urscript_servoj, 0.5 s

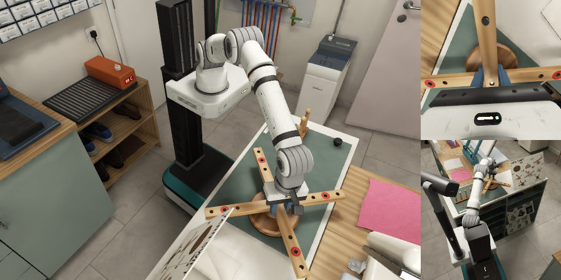R joints 33 55 61 0 64 8, 648 -376 88, 0 0 -100, -65 -76 0, 29. Torso joints 548. Base. Camera 783 -826 820, -47 52 -71, 76 65 -2
servoj([0.5688, 0.9522, 1.0728, -0.0008, 1.1157, 0.1401])
rq_move(187)
set_torso([0.548])
set_base([0.000, 0.000, 0.0000])

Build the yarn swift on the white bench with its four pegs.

servoj([0.5677, 0.9609, 1.0707, -0.0005, 1.1111, 0.1410])
rq_move(255)
